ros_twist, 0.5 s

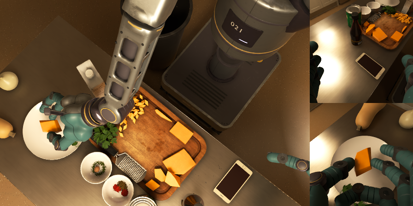R 890 -289 99, 49 -53 -69, -75 -66 -3, 39, tips 0 -31 233, 37 57 235, 0 36 235, -37 -35 156. L 612 418 214, 53 -64 -56, -77 -64 0, 202, tips 0 120 232, 37 -117 234, 0 -117 234, -37 -117 234. Camera 802 91 1109, -19 -15 -97, -63 77 1

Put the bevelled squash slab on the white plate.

right_twist: {linear: {x: 0.013, y: -0.031, z: -0.102}, angular: {x: 0.00, y: 0.00, z: 0.00}}
right_gripper: {position: 0.024}
right_thumb: {thumb_x: 0.000, thumb_y: 0.000, thumb_z: 0.000}
right_index: {index_x: 0.000, index_y: 0.000, index_z: 0.000}
right_middle: {middle_x: 0.000, middle_y: 0.000, middle_z: 0.000}
right_ring: {ring_x: 0.000, ring_y: 0.000, ring_z: 0.000}
left_twist: {linear: {x: 0.000, y: 0.000, z: 0.000}, angular: {x: 0.00, y: 0.00, z: 0.00}}
left_gripper: {position: 0.202}
left_thumb: {thumb_x: 0.000, thumb_y: 0.000, thumb_z: 0.000}
left_index: {index_x: 0.000, index_y: 0.000, index_z: 0.000}
left_middle: {middle_x: 0.000, middle_y: 0.000, middle_z: 0.000}
left_ring: {ring_x: 0.000, ring_y: 0.000, ring_z: 0.000}
